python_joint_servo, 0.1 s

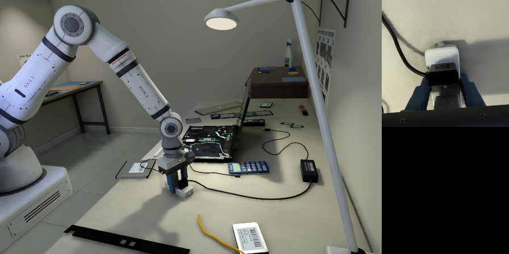R joints 67 42 110 0 29 53, 256 -464 18, 0 0 -100, -87 50 0, 44. Torso joints 454. Base. Camera -424 -766 505, 88 31 -35, 30 -95 -9
arm.servo_j([1.171, 0.726, 1.918, 0.001, 0.498, 0.921])
arm.gripper.move(0.044)
torso.move(0.454)
base.move(0.000, 0.000, 0.000)

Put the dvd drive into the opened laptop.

arm.servo_j([1.180, 0.726, 1.914, 0.001, 0.502, 0.938])
arm.gripper.move(0.041)
